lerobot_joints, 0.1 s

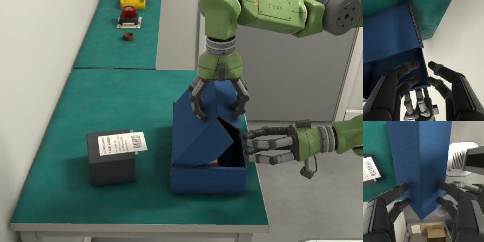R joints -28 20 63 26 124 144 -29, 540 52 201, -4 0 -100, -100 0 4, 58, tips 18 -37 146, 18 37 147, -18 37 147, -18 -36 146. L joints -35 -44 26 103 -71 -41 -11, 467 102 136, 99 0 -15, 4 95 30, 16, tips 19 16 147, 18 -16 146, -18 -16 147, -18 16 146. Torso joints 743. Base. Camera 637 880 749, -1 -82 -57, -100 0 2
{"right_j1.pos": -27.9, "right_j2.pos": 20.4, "right_j3.pos": 62.9, "right_j4.pos": 25.8, "right_j5.pos": 124.4, "right_j6.pos": 143.6, "right_j7.pos": -28.7, "right_grip.pos": 46, "right_thumb_x.pos": 18.4, "right_thumb_y.pos": -36.9, "right_thumb_z.pos": 146.3, "right_index_x.pos": 18.4, "right_index_y.pos": 37.1, "right_index_z.pos": 146.9, "right_middle_x.pos": -18.4, "right_middle_y.pos": 36.5, "right_middle_z.pos": 146.9, "right_ring_x.pos": -18.4, "right_ring_y.pos": -36.5, "right_ring_z.pos": 146.1, "left_j1.pos": -35.1, "left_j2.pos": -43.6, "left_j3.pos": 25.9, "left_j4.pos": 102.8, "left_j5.pos": -71.4, "left_j6.pos": -40.9, "left_j7.pos": -11.1, "left_grip.pos": 13, "left_thumb_x.pos": 18.5, "left_thumb_y.pos": 16.1, "left_thumb_z.pos": 147.0, "left_index_x.pos": 18.4, "left_index_y.pos": -15.7, "left_index_z.pos": 146.3, "left_middle_x.pos": -18.4, "left_middle_y.pos": -16.0, "left_middle_z.pos": 146.8, "left_ring_x.pos": -18.4, "left_ring_y.pos": 15.5, "left_ring_z.pos": 146.1, "t1.pos": 742.8, "forward.pos": 0.0, "left.pos": 0.0, "turn_left.pos": 0.0}

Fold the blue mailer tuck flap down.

{"right_j1.pos": -27.8, "right_j2.pos": 20.4, "right_j3.pos": 62.5, "right_j4.pos": 26.1, "right_j5.pos": 124.7, "right_j6.pos": 143.1, "right_j7.pos": -28.4, "right_grip.pos": 43, "right_thumb_x.pos": 18.4, "right_thumb_y.pos": -37.1, "right_thumb_z.pos": 146.4, "right_index_x.pos": 18.4, "right_index_y.pos": 34.1, "right_index_z.pos": 147.1, "right_middle_x.pos": -18.4, "right_middle_y.pos": 34.9, "right_middle_z.pos": 146.2, "right_ring_x.pos": -18.4, "right_ring_y.pos": -36.5, "right_ring_z.pos": 146.1, "left_j1.pos": -35.4, "left_j2.pos": -43.2, "left_j3.pos": 25.9, "left_j4.pos": 102.5, "left_j5.pos": -71.1, "left_j6.pos": -41.3, "left_j7.pos": -11.1, "left_grip.pos": 12, "left_thumb_x.pos": 18.5, "left_thumb_y.pos": 16.0, "left_thumb_z.pos": 147.1, "left_index_x.pos": 18.4, "left_index_y.pos": -15.6, "left_index_z.pos": 146.6, "left_middle_x.pos": -18.4, "left_middle_y.pos": -15.7, "left_middle_z.pos": 146.0, "left_ring_x.pos": -18.4, "left_ring_y.pos": 15.7, "left_ring_z.pos": 146.2, "t1.pos": 742.6, "forward.pos": 0.1, "left.pos": -0.1, "turn_left.pos": 0.0}
